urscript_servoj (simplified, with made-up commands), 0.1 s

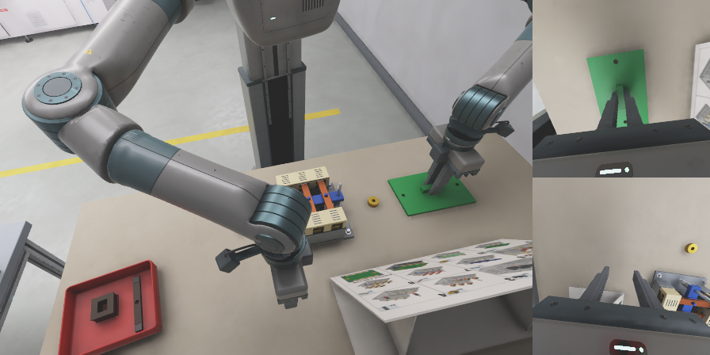R joints 81 39 -97 86 -96 77 -32, 666 -261 93, 0 0 -100, -99 17 0, 56. L joints 76 40 -104 107 -108 71 -29, 545 205 22, 0 0 -100, 98 -17 0, 16. Torso joints 826. Base. Camera 851 -314 676, -61 15 -78, 34 94 -9
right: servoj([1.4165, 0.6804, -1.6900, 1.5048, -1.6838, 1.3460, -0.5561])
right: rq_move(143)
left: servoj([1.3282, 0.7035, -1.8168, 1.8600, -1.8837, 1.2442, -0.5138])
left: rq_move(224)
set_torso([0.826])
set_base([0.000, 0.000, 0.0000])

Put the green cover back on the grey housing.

left: servoj([1.3337, 0.7057, -1.8147, 1.8645, -1.8783, 1.2491, -0.5139])
left: rq_move(240)
